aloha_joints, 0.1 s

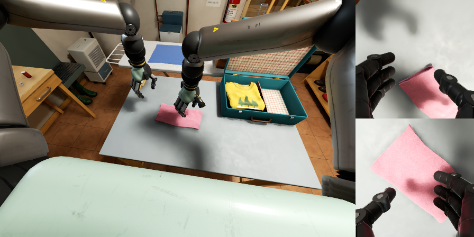R joints 112 7 -113 99 -67 19 48, 486 10 93, -1 0 -100, -68 73 1, 58, tips 0 -39 145, 23 37 147, 0 37 146, -23 37 146. L joints 121 35 -127 99 -69 22 -74, 552 238 124, -1 1 -100, 72 -70 -1, 59, tips 0 39 145, 23 -38 147, 0 -38 147, -23 -38 147. Torso joints 703. Base. Head 8 58. Camera 124 11 575, 52 7 -85, 14 -99 0
[2.108, 0.603, -2.209, 1.729, -1.208, 0.378, -1.288, 0.47, 0.000, 0.039, 0.145, 0.023, -0.038, 0.147, 0.000, -0.038, 0.147, -0.023, -0.038, 0.147, 1.949, 0.125, -1.970, 1.719, -1.170, 0.326, 0.831, 0.46, 0.000, -0.039, 0.145, 0.023, 0.037, 0.147, 0.000, 0.037, 0.146, -0.023, 0.037, 0.146, 0.703, 0.000, 0.000, 0.000, 0.140, 1.014]

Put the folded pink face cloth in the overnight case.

[2.128, 0.597, -2.250, 1.670, -1.199, 0.412, -1.470, 0.47, 0.000, 0.038, 0.145, 0.023, -0.038, 0.147, 0.000, -0.038, 0.147, -0.023, -0.038, 0.147, 1.931, 0.107, -1.948, 1.691, -1.194, 0.322, 0.953, 0.45, 0.000, -0.038, 0.145, 0.023, 0.037, 0.147, 0.000, 0.037, 0.146, -0.023, 0.036, 0.146, 0.704, 0.000, 0.000, 0.000, 0.139, 1.013]
